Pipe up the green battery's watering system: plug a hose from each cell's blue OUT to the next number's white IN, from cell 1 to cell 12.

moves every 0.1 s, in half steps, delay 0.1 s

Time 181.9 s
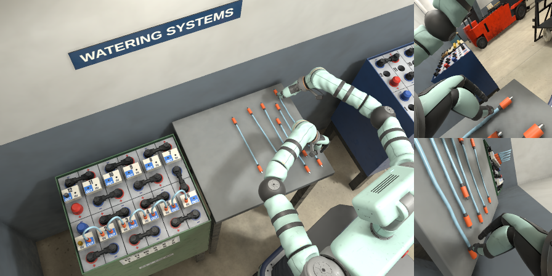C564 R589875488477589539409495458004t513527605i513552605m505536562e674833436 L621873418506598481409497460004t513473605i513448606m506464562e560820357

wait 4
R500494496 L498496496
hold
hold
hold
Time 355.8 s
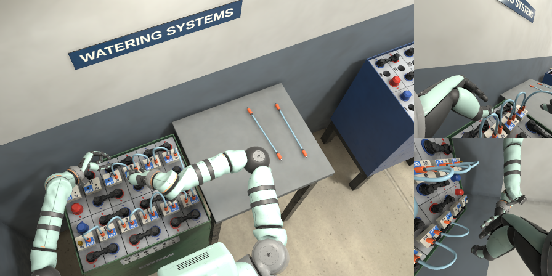C564 R445825377479569569403493477009t513523604i513555605m505536562e546799376 L419829388574565518512515402005t513473604i513448605m505464562e385816285

R518454498489494495500 L553424509513520527500
R516468498489494495500 L549448507510518523500
R512482499492494497500 L539468504508514519500
R506490497 L522484502
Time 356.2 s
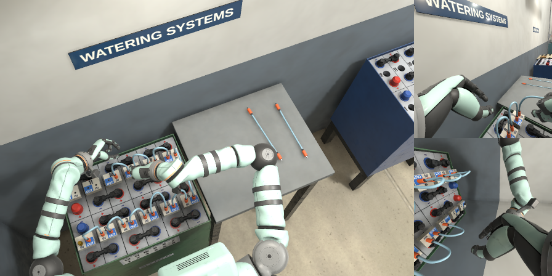C564 R448816377478576562404495472009t513523604i513555605m505536562e550792376 L429813390562577514493524403005t513473604i513448605m505464562e390805291

hold
hold
hold
R502496498
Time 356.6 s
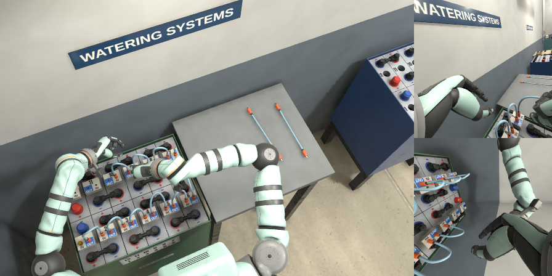C564 R449815377478577560405495470009t513523604i513555605m505536562e551792376 L432812391559580514489525404005t513473604i513448605m505464562e391804293

hold
hold
L500498496
hold
hold
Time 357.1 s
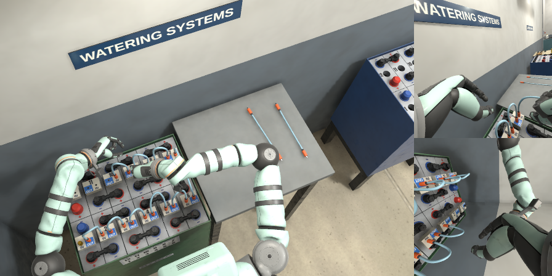C564 R449815377478577560405495471009t513523604i513555605m505536562e551791376 L431812391559579514489525404005t513473604i513448605m505464562e391804293

hold
B500498500
B500493500
B499486500
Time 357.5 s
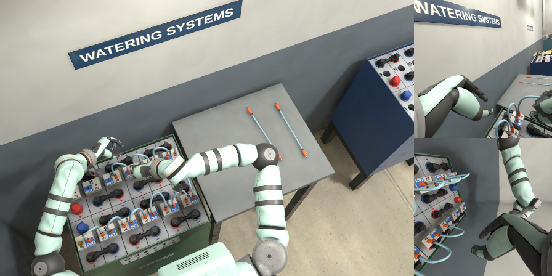C564 R449815377478577560405495471009t513523604i513555605m505536562e551791376 L431812391559579514489525404005t513473604i513448605m505464562e391804293

B499478499
B498470498
B498464498
B498457499
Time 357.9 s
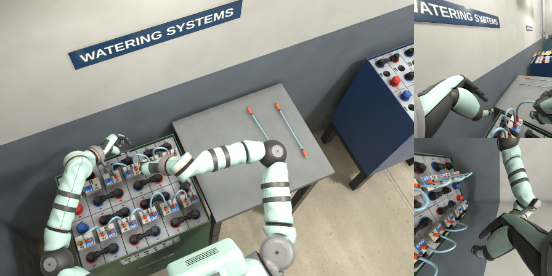C564 R460815382478577560404495471009t513523604i513555605m505536562e564792381 L442812396559579514489525404005t513473604i513448605m505464562e403804299

B497451498
B497446498
B497442498
L506496499 B496438498
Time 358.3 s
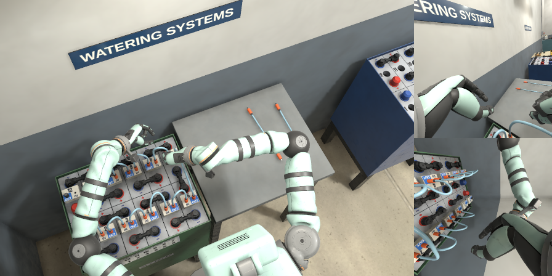C564 R477815390478577560404495471009t513523604i513555605m505536562e580792388 L460812404559579514489525404005t513473604i513448605m505464562e419804307

B496435497
B496432497
B496431497
B496430497
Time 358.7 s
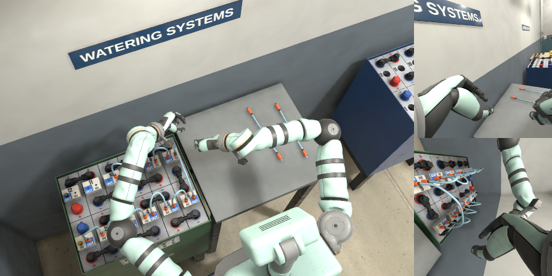C564 R505815403479577561404495472009t513523604i513555605m505536562e607791400 L487812417559579513488525404005t513473604i513448605m505464562e445804319

B496430497
B496431497
B497433497
B497436498
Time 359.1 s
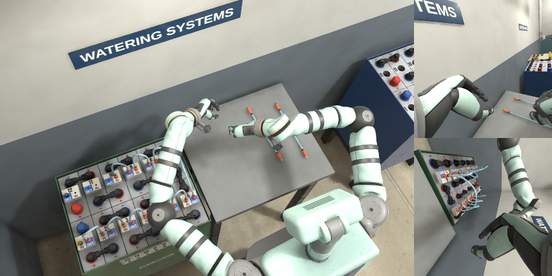C564 R535815416479577561404495473009t513523604i513555605m505536562e636791412 L517812430559579513487525404005t513473604i513448605m505464562e474804333

B496439498
B496443498
B497448498
B498454498
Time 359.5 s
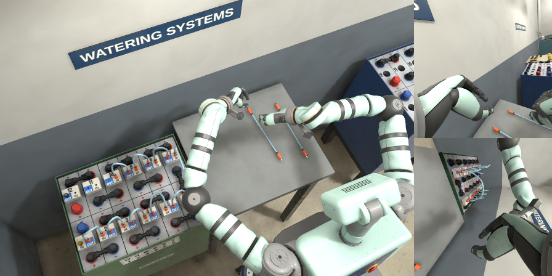C564 R561815427479577561404495474009t513523604i513555605m505536562e662792422 L544812442559580512486525404005t513473604i513448605m505464562e499804345

B498460498
B498466498
B499473499
B499480499
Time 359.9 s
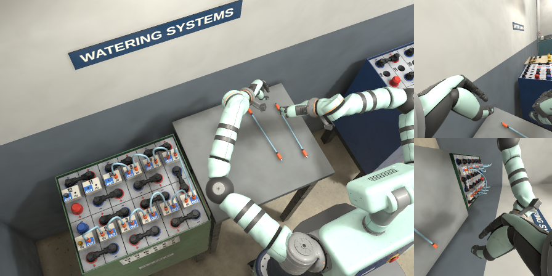C564 R579815435480577561404495474009t513523604i513555605m505536562e680792429 L562812450559580512486525404005t513473604i513448605m505464562e516804353

B499488500
hold
hold
hold
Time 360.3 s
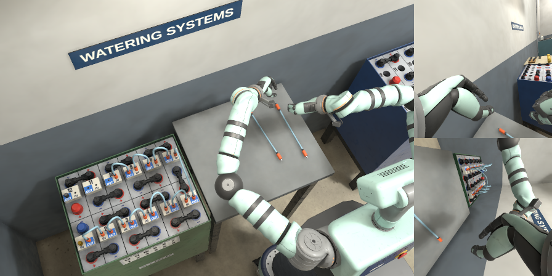C564 R584815437480577561404495474009t513523604i513555605m505536562e685791432 L567812452559580512486525404005t513473604i513448605m505464562e522804355

hold
hold
hold
R499500494492498497500i500499500 L498500502503506508500
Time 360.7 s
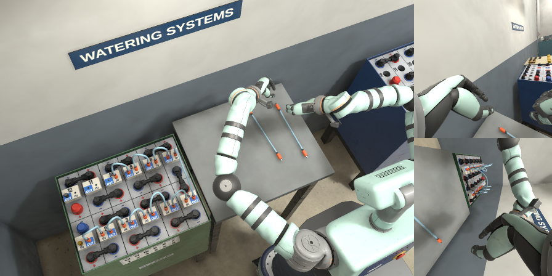C564 R583815437480577561403495474009t513523604i513555605m505536562e685792431 L566812451560579512486525404005t513473604i513448605m505464562e522804355

R491504489483496494500t501511497i502489497m500500499 L491504507508510515500
R487514489475496490500t500502500i500497500m500500501 L485514509510514521500
R485524489469494489500t500507498i501492498m500501500 L485524511513518527500
R487532489467494487500t502518493i503483492m500500498 L487534513515520529500
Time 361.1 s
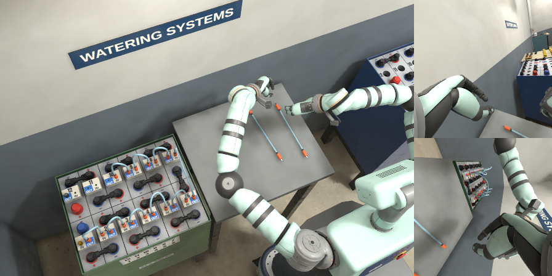C564 R582817435482584551404497473001t513529603i514548604m505536562e683791431 L564814453552585512476527407005t513473604i513448605m505464562e524805357

R489538489467494487500t500501500i500499500m500501500 L489542511513520529500
R491544489467494487500t499494503i498508503m500500501 L491548509513518529500
R491548491464496485500t499493503i498509503 L493552507515518529500
R491552491466496485500i499505501 L493556507515520529500
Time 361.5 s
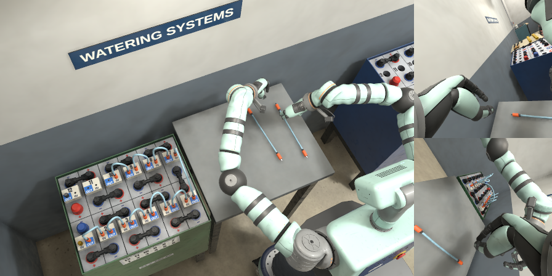C564 R579828432491597523405499468000t513530604i514548605m505537562e675798432 L560826457532593515454529416005t513473604i513448605m505464562e527810361

R491556493467494487500 L493556507513518529500
R491560493467494487500 L495562507513518529500
R493562493466496485500 L497564506513518529500
R493562493466496485500 L498566504513518529500
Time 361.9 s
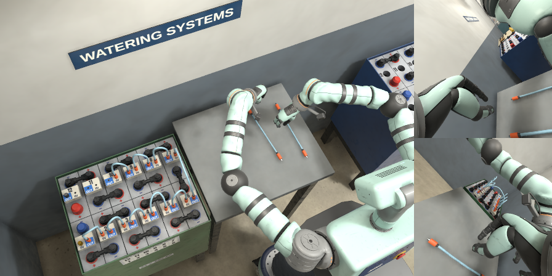C564 R577842430502600497406501465004t512527605i513551605m505537562e668807431 L558840459514597522436525427005t513473604i513448605m505464562e529817362

R495564494468494485500 L498566504515520529500
R495568494468494485500 L500570504515520529500e513528507
R495568494468496485500 L500570504513518529500
R497564494471496487500 L502566504513518527500
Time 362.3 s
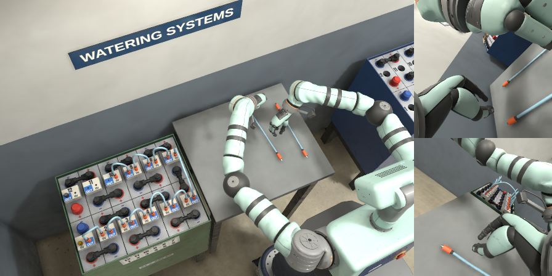C564 R576855429513596475408502461004t512527605i513551605m505537562e660815429 L557854461499595530423518438005t513473604i513448605m505464562e531822363

R501560494475494488500e438554462 L504562502512516523500
R503552494481496490500e444548461 L506552501510512519500
R505544493487498493500e455534468 L508542499506510516500
R506534495494496497500e465522473 L508532499505506510500
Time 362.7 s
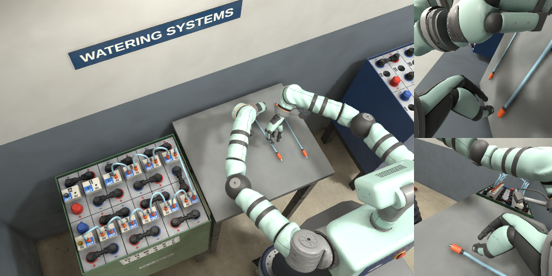C564 R576868427523587457410502457004t512527605i513551605m505537562e649826422 L557868462486591539414508449005t513473604i513448605m505464562e533828363

R508526495498496498500e472512479 L508524499503504506500
R506516495500498498500e483504486 L508514499502502504500
R506506495e487500491 L506504497
hold
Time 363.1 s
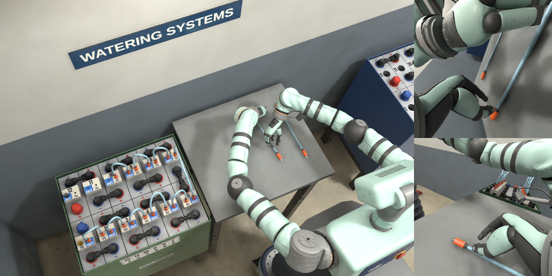C564 R576875427525585454411502455004t512527605i513551605m505537562e644829418 L558874463482589542412505453005t513473604i513448605m505464562e535832363

L502496498
hold
R504496498
hold
R505498493 L500498500500502502500
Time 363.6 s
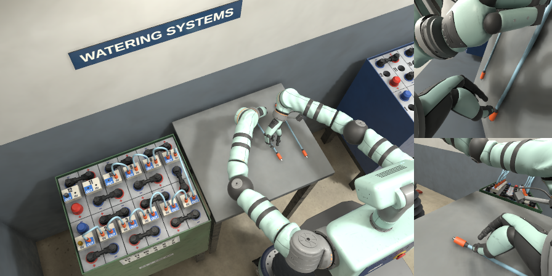C564 R576876427526585454411503455004t512527605i513551605m505537562e644829418 L558875463482589542412505453005t513473604i513448605m505464562e535832363

R512512481 L493512511
R519526470 L490528521502504502500
R516526476 L493530515
R509520489498500500500 L498522504502502502500
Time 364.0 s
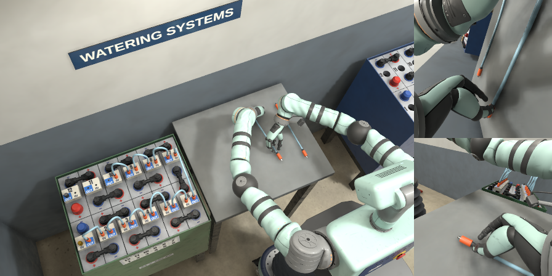C564 R579880423526585455411503455004t512527605i513551605m505537562e649833420 L556880466483589543411504455005t513473604i513448605m505464562e540833366

R505514493 L500514498
R502508496 L502508498
hold
hold
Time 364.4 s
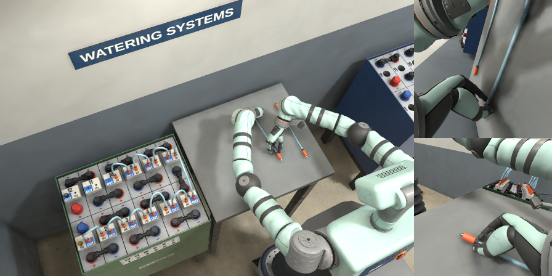C564 R579883422526585454411503455004t513527605i513551605m505537562e650836419 L556882467482588544410504456005t512473604i513448605m505464562e542835367

R502502498 L500502498
Ri499501500 L500502498
Rt499499499 Lt502498500i500502500
L500504498t501496500i500504500
hold
Rt499500500 Lt501496500i500505500
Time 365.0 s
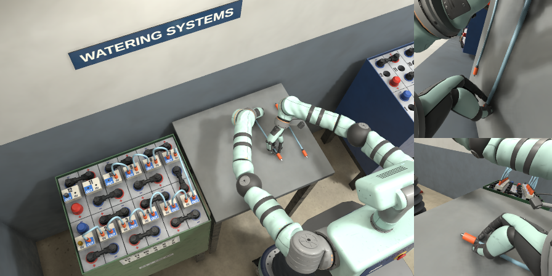C564 R579883422526585454411503455005t513527604i513551605m505537562e649836419 L556882467482588544411504456003t511472604i513449605m505464562e543835367

Rt500505499i500497499 Lt502496500i501506500
Rt501513496i502489496m500500497 Li501506500
Rt502520492i503481492 L498506498t502495499i501507498
Rt501515494i502486494 Lt502486495i502515494m500500498
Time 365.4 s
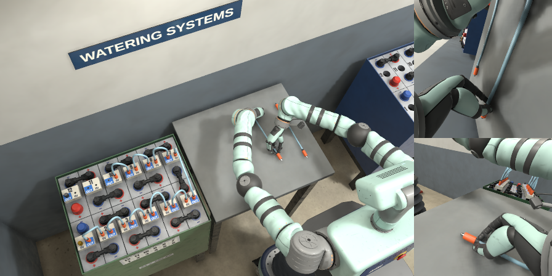C564 R579883422526585454411502455000t513530603i514548604m505537562e649836419 L556882467483588544410504456000t511470605i513451607m505464562e543835367

Rt501514495i502487495m500500497 Lt503479492i504521490m500500497
Ri502488495 L498502498t503479492i504523490
Rt501512496i502489496m500500497 L498498496m500500497
Rt500509497i501492497m500500497 L498490496
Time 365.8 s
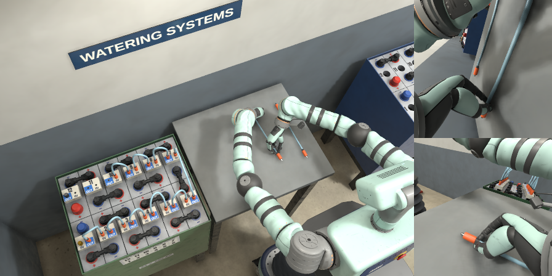C564 R579883422526585454411503455000t514531603i514548604m506537558e650836419 L556882467483588544410505456000t512468604i513452606m505464560e543835367

Rt500506498i501494498 L500482496m500500497
Rt500504499i501496499m500500498 L502480496t502483493i503520491
Rt499503500i500498500m500500498 L502484496t501488496i501514495m500500497
Rt499502500i500499500m500500499 Lt501490497i501513496
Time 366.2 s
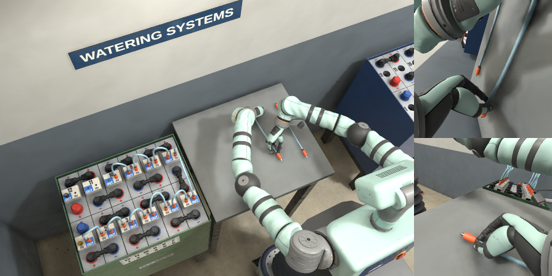C564 R579883423526585454411503455000t514530603i514548604m506537555e650836419 L556880467482588544411504455000t512468604i513452606m505463556e541833367

Rt500501500m500500501 Lm500500498
Ri500499500m500500502 L502496498m500499498
Ri500500501m500500503
Ri500499500m500500503
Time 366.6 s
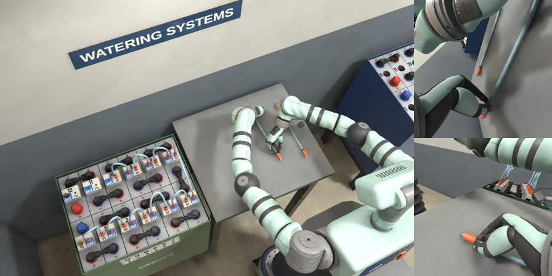C564 R579883423526585454411503455000t514530604i514548605m506537556e650836419 L556879467482588544411504455000t512469605i513452607m505463554e541833367

R502502496t500508498i501493498 Lt502487496i503515495
R502504496t501515495i502487495m500500499 Lt502488497i502513496
Rt501518493i503484493m500500497
hold
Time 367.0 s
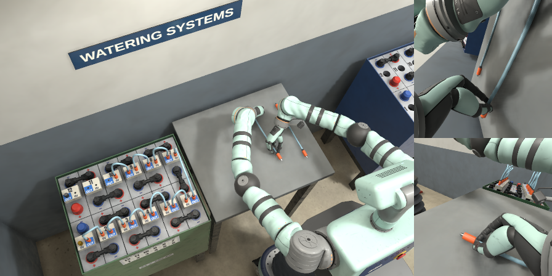C564 R579883423526585454411502455000t514530604i514547605m506537558e649836419 L556879467482588544411504455000t512469605i514452607m505462553e541833367

R502504496m500500498 Lt502486496i503515495
Rm500500498 Lt502484495i503517494
Lt502482494i503519493
Rm500501498 Lt502480492i502521491
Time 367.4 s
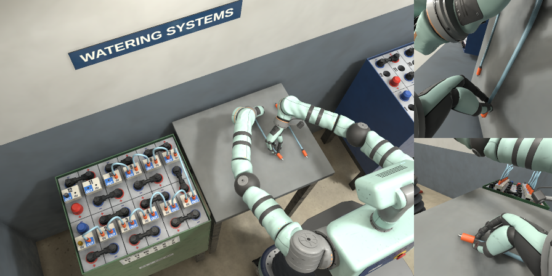C564 R579883423526585454411503455000t515531604i520546605m506537554e649836419 L556879467482588544411504455000t513469605i515452607m505462553e541833367

R504498496 Lt503478491i504523490
R504494496 Lt503477490i504525489
R504488496
R504486496
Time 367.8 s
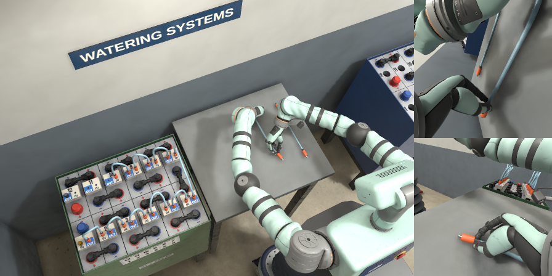C564 R579883423526585454411503455000t514531604i520546605m506538553e649836419 L556879467482588544411504455000t512468605i513452607m505462553e541833367

R504488496
Rt501514495i496488495 Lt502480492i503523491
R502496496t501509498i495494498 Lt502485495i502517494m500500499
Rt501505499i496497499m500500501 Lt501487496i501515495
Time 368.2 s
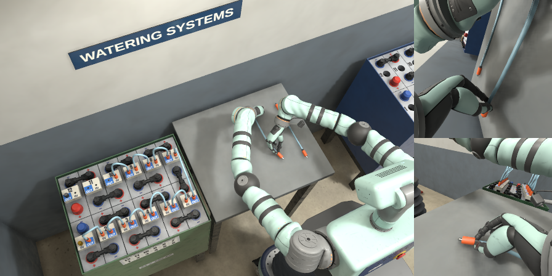C564 R579881423526585454411503455000t512531604i518545604m506538553e650835419 L556879467482588544411504455000t512468605i514452607m505462553e541833367

Rt503506499i499495498
Rt503508498i500493498m500499502
Ri501492497m500500501
Rt503509497m500500499
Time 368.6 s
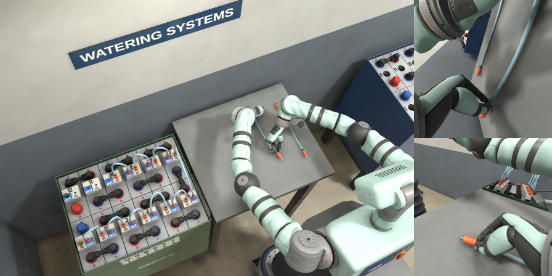C564 R579881423526585454411503455000t510530604i514547605m506537554e650835419 L556879467482588544411504455000t512469606i513453606m505462552e541833367

Rt504511497i502491497m500500499 Lt502484495i503516495m500500501
R504490498t504513496i502489496m500500501 L504490496t503477491i504522490
R506484495502500502500t504514495i502488495 L504484496t504473488i506527487
R505474493506500501500 L503474494496500498500t503473488
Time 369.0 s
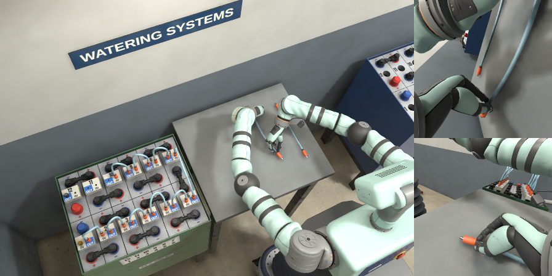C564 R579881423526585454411503455000t511531604i514546605m506538553e650835420 L556879467482588544411504455000t512469605i514452607m505462553e541833367

R507466491510500501500t503509497i501493497m500499501 L505466493491500495500i505529486
R509454487520500500500t502507498i500494498m500499502 L505456489485498489500
R510444483528498497500m500499503 L504444483479496486500
R510440479534496497500t503508498 L502440478477494486500
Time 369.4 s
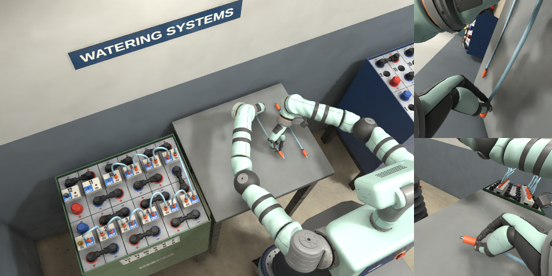C564 R580873421526590465411508455000t510530604i514547605m506537556e658831425 L556871465487593536411505454000t512468605i513452607m505462553e541827369

R508442477536496497500t503509497i501492497m500500502e516448521 L499444474474492484500
R506448477536498497500t503510497i501491497 L497448470474492482500
R504450478538500496500t504511496 L493452471474490482500
R504452478538500496500t504512496i502489496 L493456469476490482500
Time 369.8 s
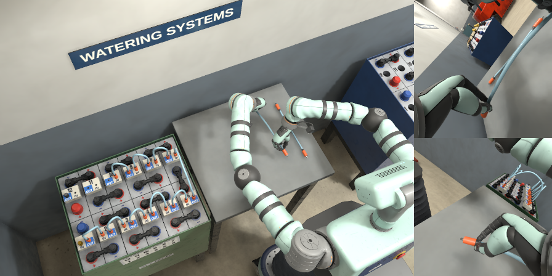C564 R582863418528595488412520457000t510530604i514547605m506537558e661822428 L556861460496598519414507449000t512468605i513452607m505462553e540822370

R502456476536500497500i502490496 L495458466476490482500
R500460476536502497500t503508498i501494498 L493460465476490482500
R498460476538504498500m500500501 L493462465476490482500
R496462476538506500500 L492464463476490480500
